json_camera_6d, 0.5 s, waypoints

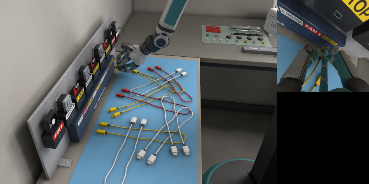R -87 -126 1248, -74 43 52, 42 -32 85, 5, tips 0 -9 142, 8 -3 141, 5 7 142, -3 13 144, -11 -9 144. Camera 688, -1 -81 -59
{"arm": {"position": [-0.087, -0.126, 1.248], "rotation": [-0.530, -0.846, -0.059, 0.415, -0.319, 0.852], "gripper": 0.005, "thumb": [0.000, -0.009, 0.142], "index": [0.008, -0.003, 0.141], "middle": [0.005, 0.007, 0.142], "ring": [-0.003, 0.013, 0.144], "little": [-0.011, -0.009, 0.144]}}

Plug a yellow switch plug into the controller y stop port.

{"arm": {"position": [-0.099, -0.127, 1.248], "rotation": [-0.526, -0.848, -0.062, 0.423, -0.324, 0.846], "gripper": 0.004, "thumb": [0.000, 0.004, 0.132], "index": [-0.012, 0.004, 0.126], "middle": [-0.008, -0.011, 0.125], "ring": [0.008, -0.011, 0.124], "little": [0.012, 0.005, 0.124]}}
